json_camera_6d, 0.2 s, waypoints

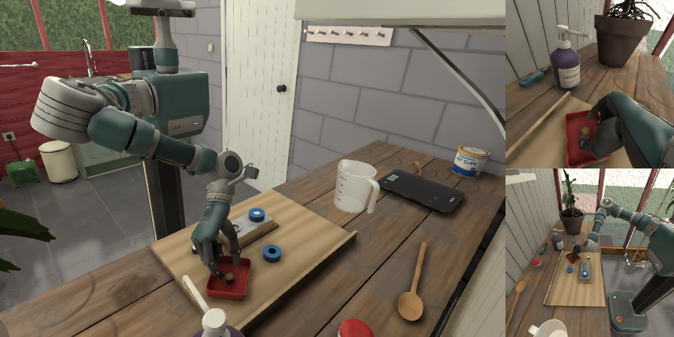R -53 209 581, 36 93 9, -63 32 -71, 21, tips 15 22 124, 15 72 125, 6 44 74, -10 40 66, -21 39 59. Base. Camera 507, 3 -89 -45
{"arm": {"position": [-0.053, 0.209, 0.581], "rotation": [0.690, -0.202, -0.695, -0.626, 0.315, -0.713], "gripper": 0.021, "thumb": [0.015, 0.022, 0.124], "index": [0.015, 0.072, 0.125], "middle": [0.006, 0.044, 0.074], "ring": [-0.010, 0.040, 0.066], "little": [-0.021, 0.039, 0.059]}, "base": [0.000, 0.000, 0.000]}

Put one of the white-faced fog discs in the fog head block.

{"arm": {"position": [-0.074, 0.181, 0.593], "rotation": [0.635, -0.196, -0.747, -0.692, 0.286, -0.663], "gripper": 0.020, "thumb": [0.016, 0.023, 0.124], "index": [0.015, 0.072, 0.125], "middle": [0.006, 0.044, 0.074], "ring": [-0.010, 0.040, 0.066], "little": [-0.021, 0.039, 0.059]}, "base": [-0.001, 0.000, 0.000]}
